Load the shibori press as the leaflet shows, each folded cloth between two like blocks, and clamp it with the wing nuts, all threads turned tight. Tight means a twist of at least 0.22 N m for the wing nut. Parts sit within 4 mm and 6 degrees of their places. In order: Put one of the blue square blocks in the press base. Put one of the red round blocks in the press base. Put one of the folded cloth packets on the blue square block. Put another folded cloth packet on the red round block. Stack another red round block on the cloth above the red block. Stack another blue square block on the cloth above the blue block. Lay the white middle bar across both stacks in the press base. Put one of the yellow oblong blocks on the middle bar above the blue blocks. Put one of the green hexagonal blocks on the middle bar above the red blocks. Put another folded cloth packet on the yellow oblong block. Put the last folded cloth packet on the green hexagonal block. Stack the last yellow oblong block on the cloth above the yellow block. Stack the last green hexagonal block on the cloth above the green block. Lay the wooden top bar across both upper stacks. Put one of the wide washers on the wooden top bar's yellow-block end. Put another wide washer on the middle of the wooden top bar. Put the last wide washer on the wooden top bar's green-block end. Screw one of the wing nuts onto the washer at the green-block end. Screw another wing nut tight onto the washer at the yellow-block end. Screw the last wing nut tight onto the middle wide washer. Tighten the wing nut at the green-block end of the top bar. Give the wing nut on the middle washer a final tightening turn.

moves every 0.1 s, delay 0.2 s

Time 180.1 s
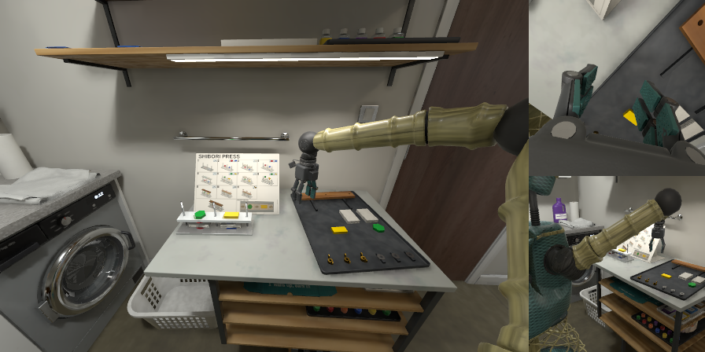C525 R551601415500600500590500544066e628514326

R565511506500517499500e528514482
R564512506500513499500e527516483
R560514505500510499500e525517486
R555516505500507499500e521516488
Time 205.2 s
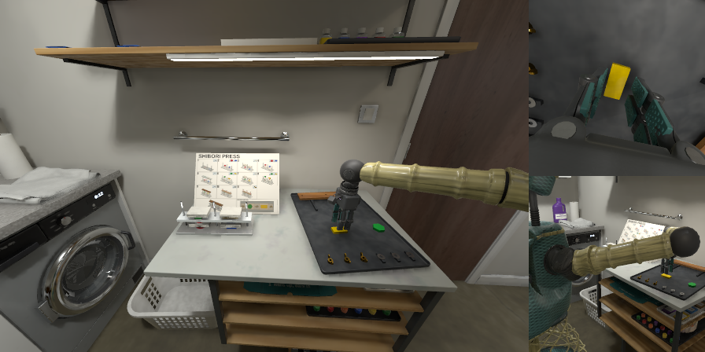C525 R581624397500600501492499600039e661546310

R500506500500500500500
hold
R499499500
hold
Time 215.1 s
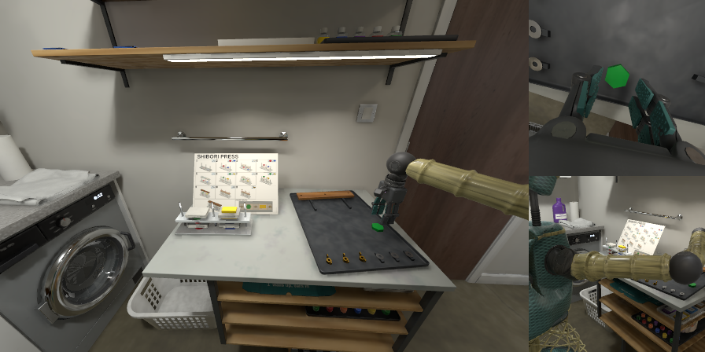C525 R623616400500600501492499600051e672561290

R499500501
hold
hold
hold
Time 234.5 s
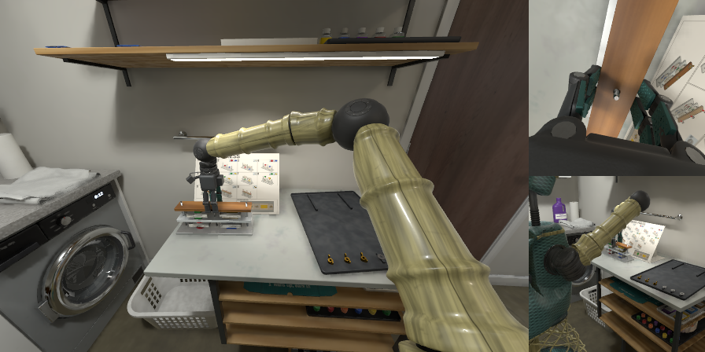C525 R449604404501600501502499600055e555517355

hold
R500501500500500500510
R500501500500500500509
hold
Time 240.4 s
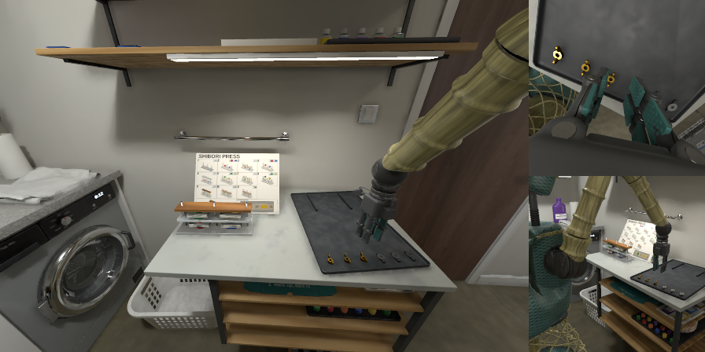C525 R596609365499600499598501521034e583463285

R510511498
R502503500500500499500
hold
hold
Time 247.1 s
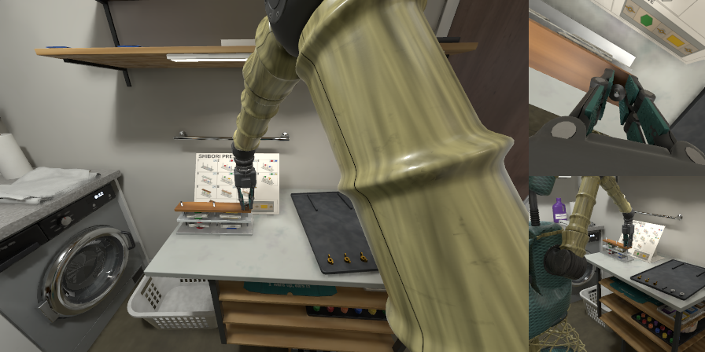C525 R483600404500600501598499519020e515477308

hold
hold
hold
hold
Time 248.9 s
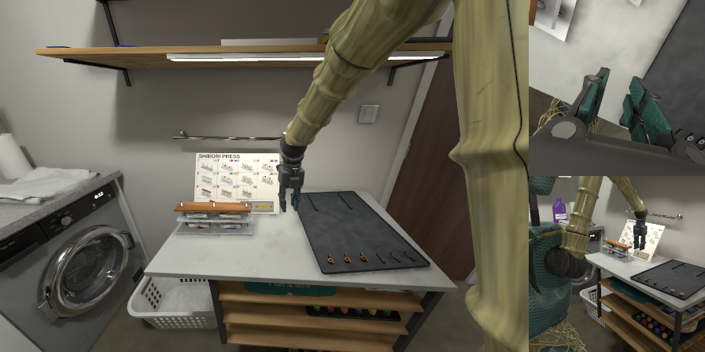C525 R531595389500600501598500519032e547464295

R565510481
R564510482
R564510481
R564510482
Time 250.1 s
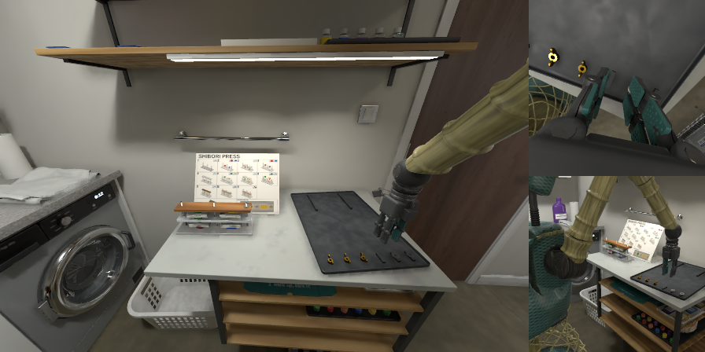C525 R612610366499600501598501519032e596466283

R510511498500500498500
R503503500
hold
hold
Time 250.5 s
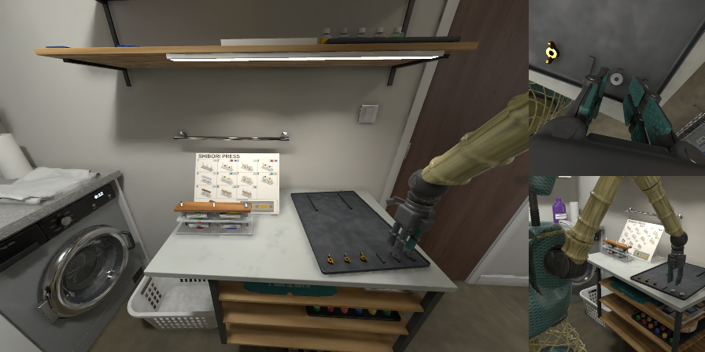C525 R619615364501600501598499519032e599468285

R499509500
R499519499
R499522499
R500520499
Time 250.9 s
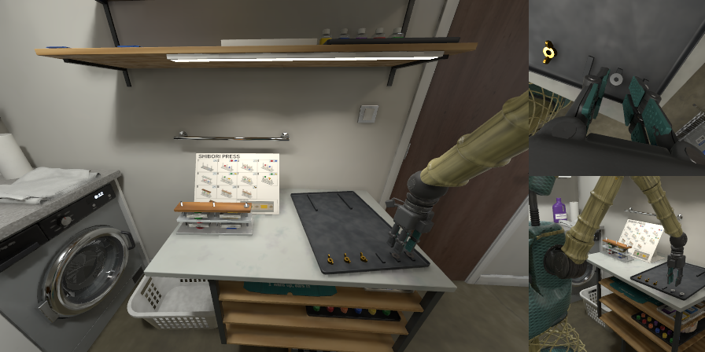C525 R619619364501600501598499519032e600469289

R499515499
R499511500
R500506500
hold
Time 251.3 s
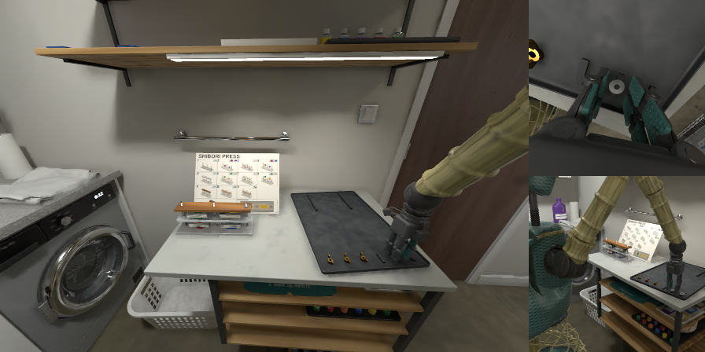C525 R619626364501600501598499519032e601472294

hold
hold
hold
R499500500500500500486
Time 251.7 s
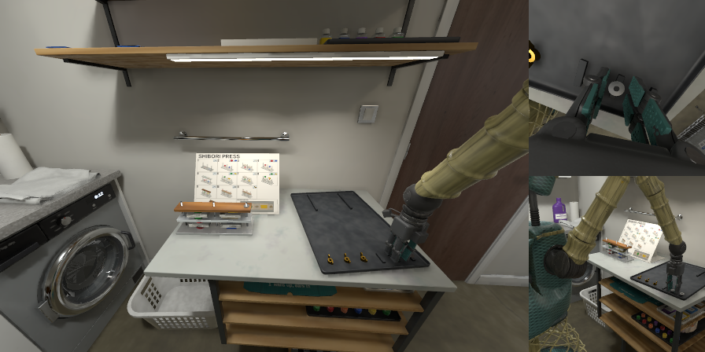C525 R619627364501600501598499519032e601472294

hold
hold
hold
hold
hold
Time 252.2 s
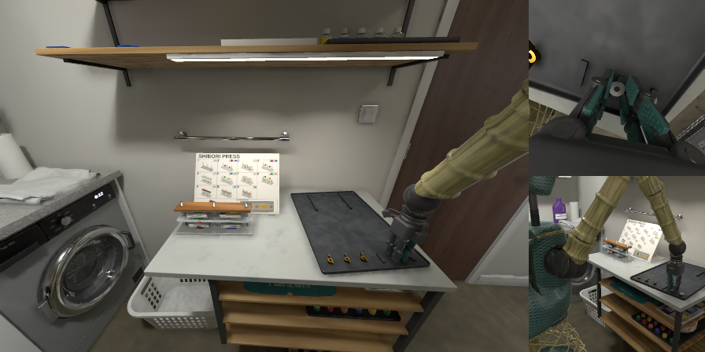C525 R619627364501600501598499519021e601472294

R498487500
R493475502
R478467505
R462467509
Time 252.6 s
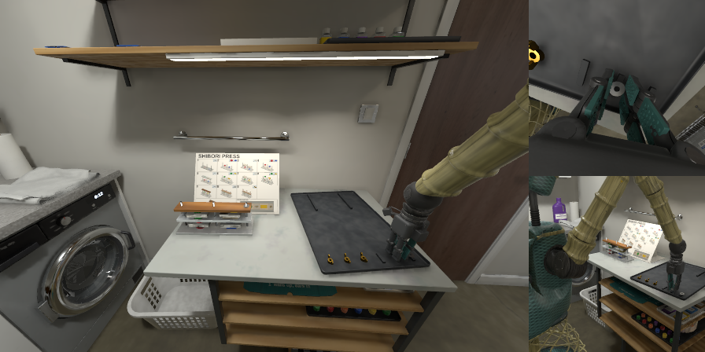C525 R617622364501600501598499519021e599470291

R450473513
R443480515
R440484515
R439485515
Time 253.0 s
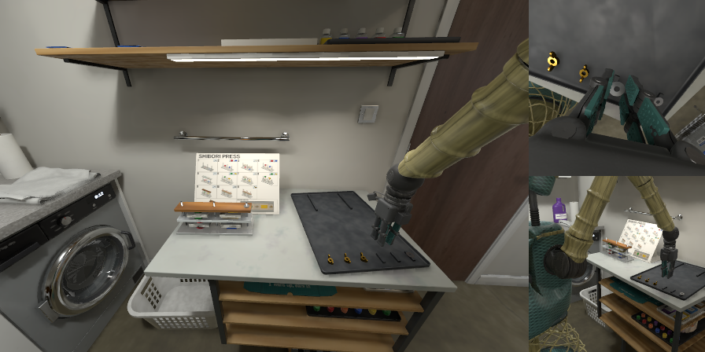C525 R598610369501600501598498519021e585464288

R440486515
R440486516
R439486516
R439485516
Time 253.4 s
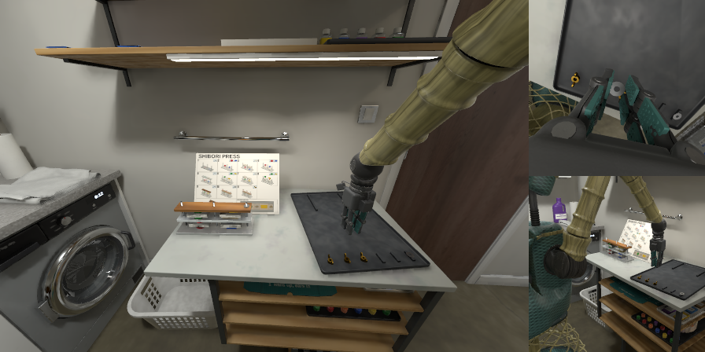C525 R572604376502600501598498519021e568462289

R439485516
R439485516
R440486516
R440487516
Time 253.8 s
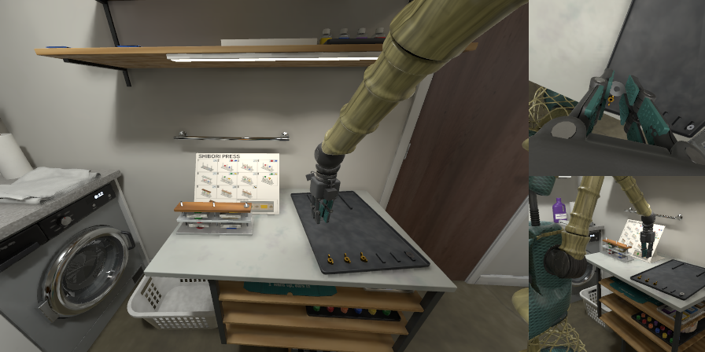C525 R545597382502600501598498519021e552462290

R439488516
R439488516
R439489516500500501500
R439490517
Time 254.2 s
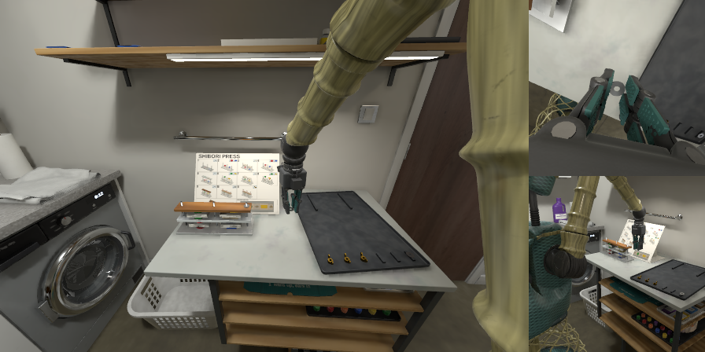C525 R519592389502600501598498519021e537464292

R438492517
R439493516
R438494516500500501500
R438495517e479516519
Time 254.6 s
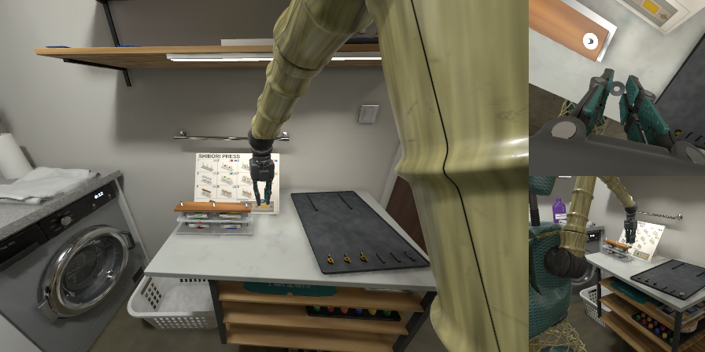C525 R493588395502600500598498519021e523469297

R438496517e486517523
R440498516e492519528
R442502515e489521528
R448506514e490522529
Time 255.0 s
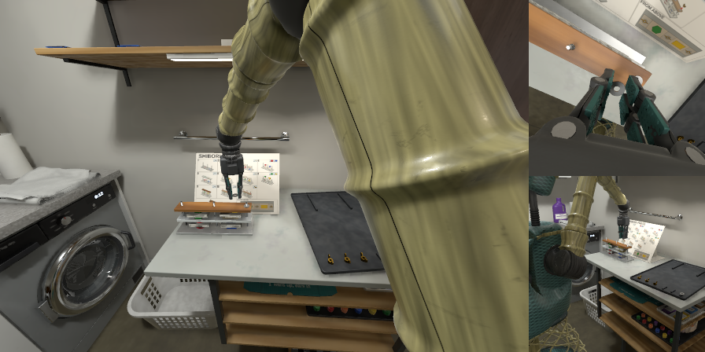C525 R466586402502600500598498519021e514476306

R462512511e492519523
R479515507e492514515
R492510502e495507506
R498503500500500501500e499501502
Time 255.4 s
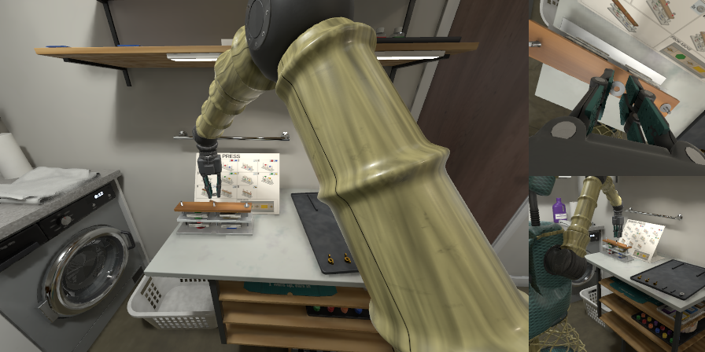C525 R449591407502600500598498519021e509485315

hold
hold
hold
hold
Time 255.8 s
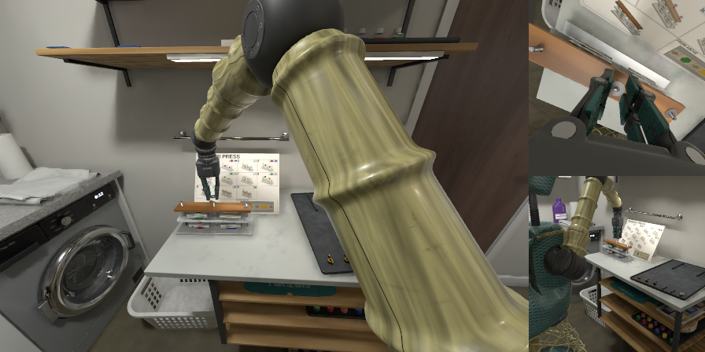C525 R448592407501600500598499519021e509485316

R501502494
R502505490
R502507492
R501509496
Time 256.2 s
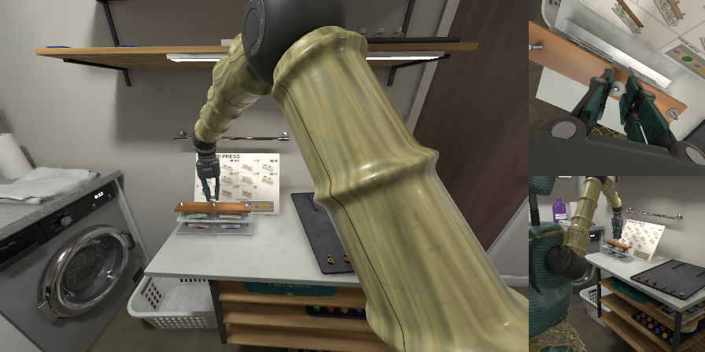C525 R449593405501600500598499519021e509484314

R500511499
R500511500
R500510500
R500510500
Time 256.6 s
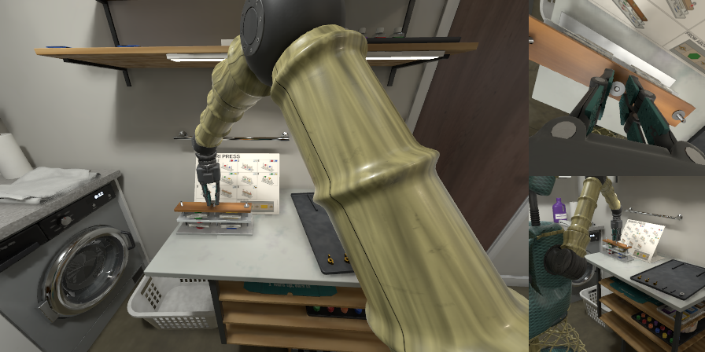C525 R449597404501600500598499519021e509485315

hold
hold
hold
hold
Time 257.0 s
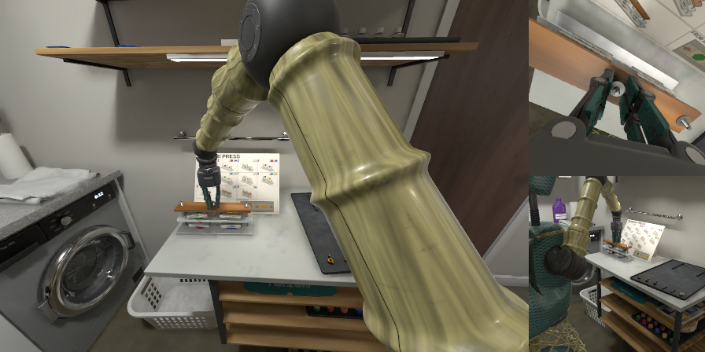C525 R449600404501600500598499519021e508486316

R500500500500500500512
hold
hold
hold
hold
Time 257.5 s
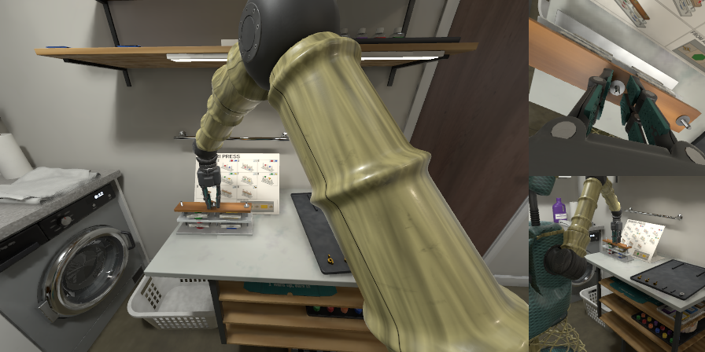C525 R449600404501600500598499519033e508486316

hold
R501488499
R504476499
R517470496
R533473493500500500497
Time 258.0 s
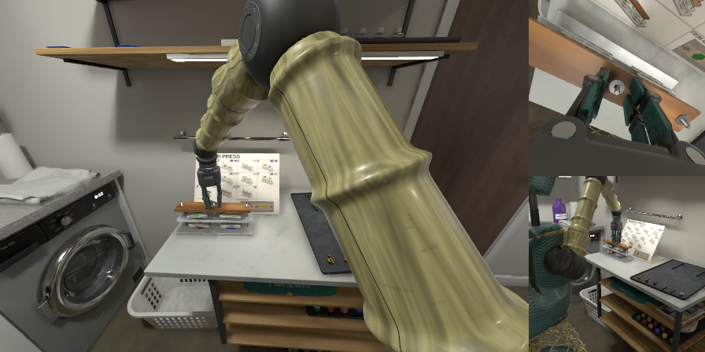C525 R450597404501600500598499519033e510484314

R548483490500500500497
R557493488500500500497
R562499486
R563500486
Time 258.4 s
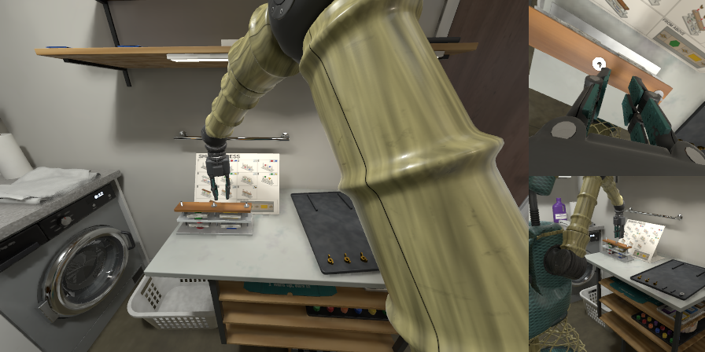C525 R465587401500600501598499519030e523475307

R562502486500501499500
R561503487500502499500
R561504487
R562505487499501499500
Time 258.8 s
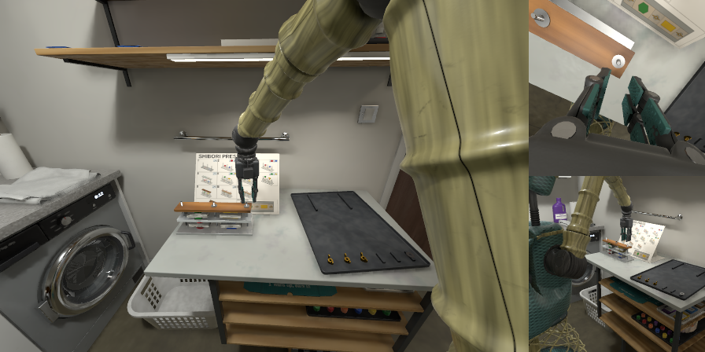C525 R492588395500600501598500518030e539468301

R562507487
R561507487500502499500
R561507487e538496488
R561507486500502499500e539497489
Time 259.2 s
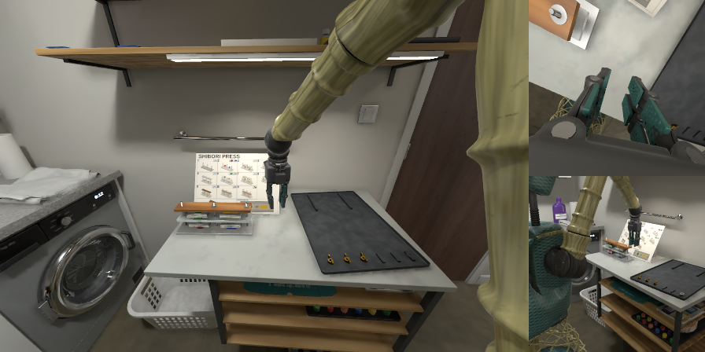C525 R519591389500600500599500517030e555464296

R562509487e536498488
R562510487e533499489
R561510487500501499500e532501489
R561510488500502499500e531502489
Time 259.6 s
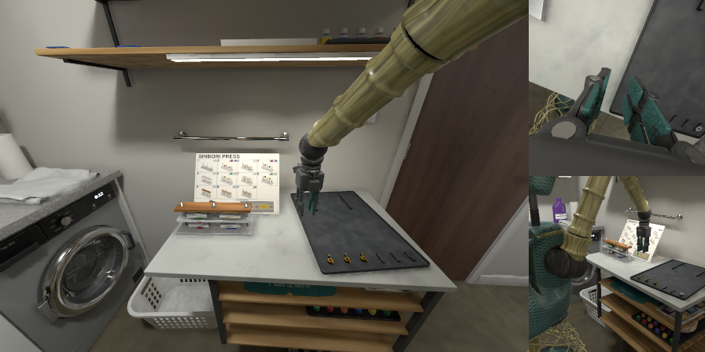C525 R546595383500600501599500514030e573463291

R561510488500502499500e531503489
R561510487e531503489
R561510487500501499500
R561509488500502499500
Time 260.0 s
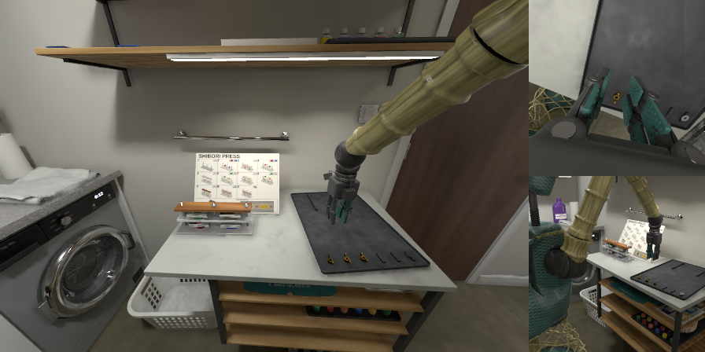C525 R572599377500600501599500512030e588464286

R562510488e520504491
R561510487500501499500e508502495
R562510487e504502499
R561510488500501498500e507503501
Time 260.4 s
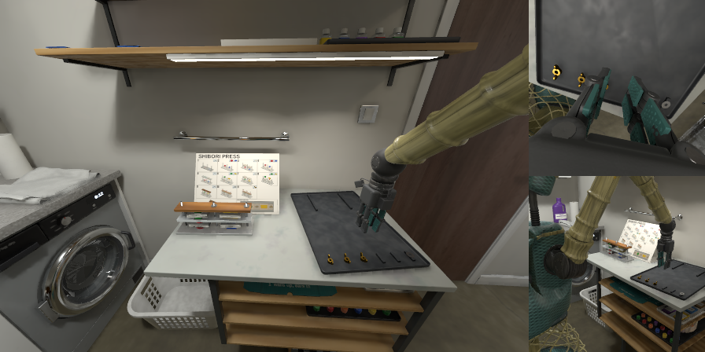C525 R599604372500600501599500511030e598466282

R559513489e514506503
R553515490500501499500e512507507
R537517493e502506514
R521516497e493504518
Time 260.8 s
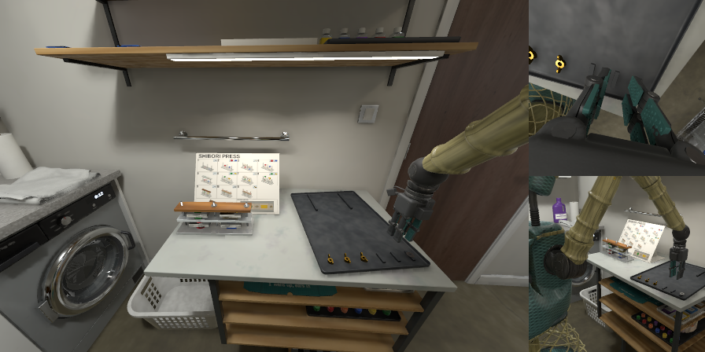C525 R624610366500600501600500510030e605469282

R509509499e492501514
R503502500e495500506
hold
hold
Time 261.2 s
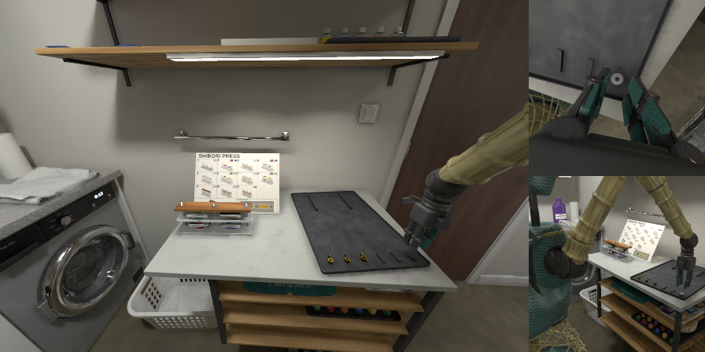C525 R633615365500600501600500509030e603470287

hold
hold
R499509499
R499519499
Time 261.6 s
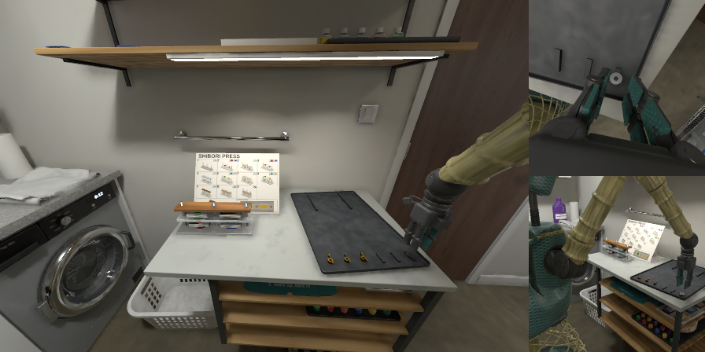C525 R633615365501600501600499509030e603470287

R499523500
R500520500
R500515499
R499511499
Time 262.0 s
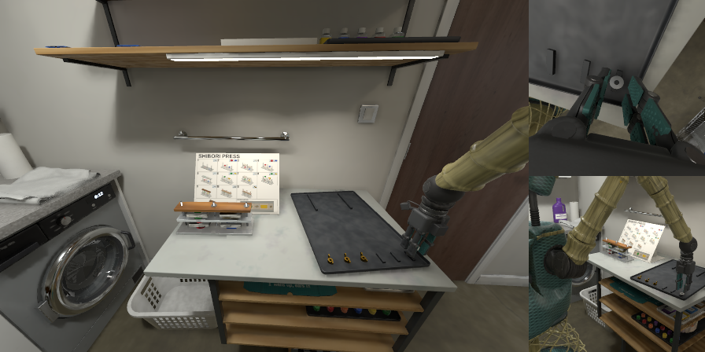C525 R632623365501600500600499509030e605473292

R499506500
hold
hold
hold
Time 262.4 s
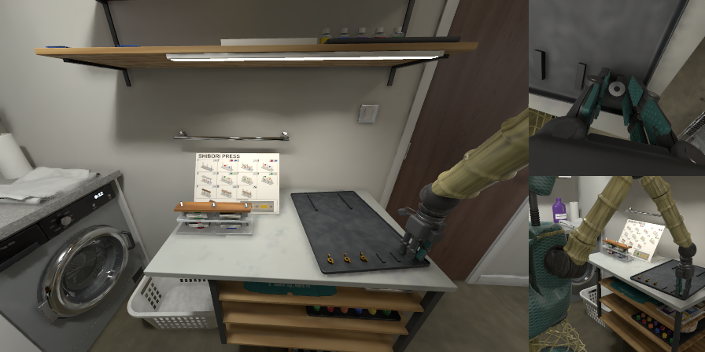C525 R632627364501600500600499509030e606475295

hold
hold
R500499500500500500489
hold
hold
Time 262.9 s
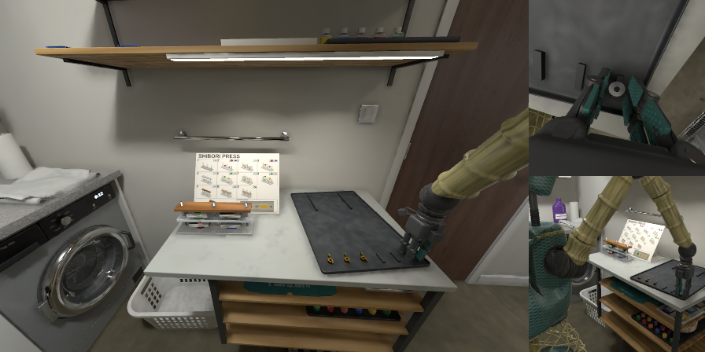C525 R632627365501600501600499509028e606475295

hold
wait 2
R498487500
R493475501
R477467504
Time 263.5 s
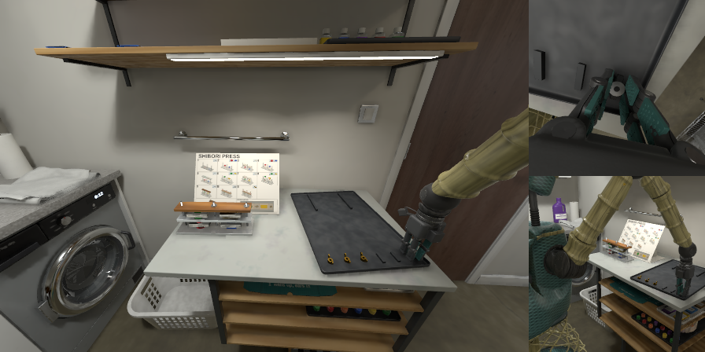C525 R632625364500600500600500509021e605474293

R459468508
R446475511
R440483511
R438487512
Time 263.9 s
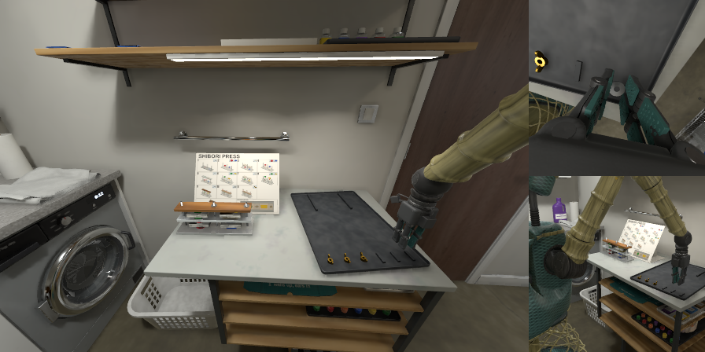C525 R617612368501600501600499509021e593467289

R438488512
R437488512
R437488512
R437488513
